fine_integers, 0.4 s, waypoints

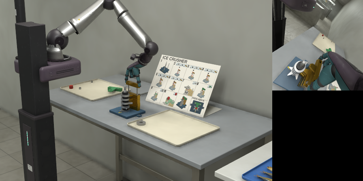R 372 -249 168, -6 1 -100, 1 100 1, 65, tips 15 -8 124, 15 99 125, 7 45 63, -10 43 56, -22 42 51. Base. Camera -1142 -1862 813, 66 69 -30, 72 -69 0
37239,-24882,16794,-224,-30861,-160,6544,1460,-804,12425,1494,9940,12533,651,4539,6259,-1005,4317,5572,-2190,4169,5082,0,0,0

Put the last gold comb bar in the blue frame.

37415,-24834,16610,-83,-27732,-111,5055,1566,2411,12723,1675,6578,12720,653,4542,6251,-1018,4345,5558,-2150,4169,5077,-6,-7,0
